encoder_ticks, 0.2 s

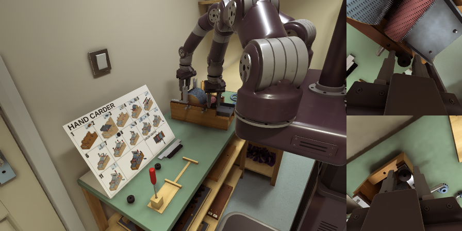R joints 13 63 13 60 -3 36 7, 593 -323 146, 13 -6 -99, -30 -95 2, 36. L joints -54 53 29 58 -1 40 -1, 354 -209 138, 1 0 -100, -82 -57 -1, 36. Torso joints 820. Base. Camera -3 625 581, 52 -70 -48, -83 -56 -7
2199,2768,2192,2734,2012,2455,2125,36,1435,2652,2376,2703,2039,2504,2038,36,820,0,0,2048

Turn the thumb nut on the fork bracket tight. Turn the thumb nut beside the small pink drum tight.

2200,2768,2192,2733,2011,2454,2131,36,1435,2654,2374,2701,2039,2507,2034,36,820,0,0,2048
